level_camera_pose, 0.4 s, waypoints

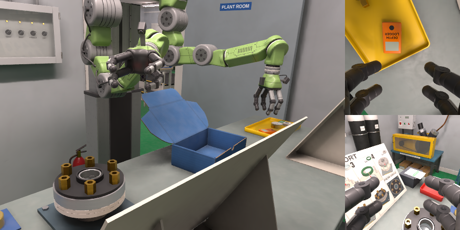R -86 85 592, -12 25 -96, -99 -1 13, 60, tips 19 -38 147, 18 37 147, -18 37 146, -18 -38 146. L 406 267 1101, -1 100 -1, 30 0 -95, 57, tips 19 36 146, 18 -36 147, -18 -37 147, -18 37 147. Base. Camera 1269, 1 27 96, 100 -5 0
R479521398488525404401499513060t500500500i500500500m500500500r500500500 L601567525499600499530500405057t500500500i500500500m500500500r500500500 B500500500

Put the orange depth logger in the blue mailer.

R478522397488526404401500513060 L601567524499600499530500405057 B503534497
